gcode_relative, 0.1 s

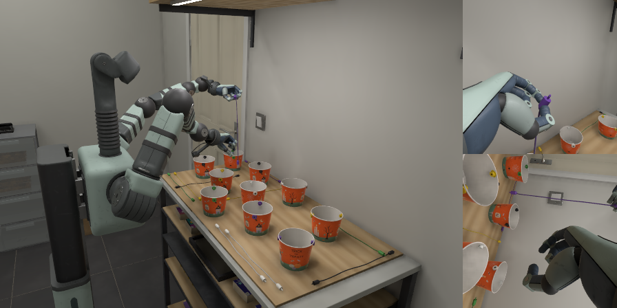R 541 73 243, 65 -33 -68, 60 78 20, 13, tips 14 21 90, 14 58 91, 5 36 63, -8 34 56. L 641 248 426, 4 -85 -53, -92 17 -34, 1, tips 15 -28 90, 16 -47 92, 5 -38 53, -9 -36 47. Base. Camera -99 -1065 677, 46 83 -32, 88 -47 2

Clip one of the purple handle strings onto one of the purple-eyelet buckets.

T1 G91 G1 X1.6 Y5.1 Z-5.9 A-2.4 B-1.9 C3.0 S13.2
T2 G91 G1 X6.3 Y-17.2 Z4.7 A-2.5 B2.0 C2.7 S0.0
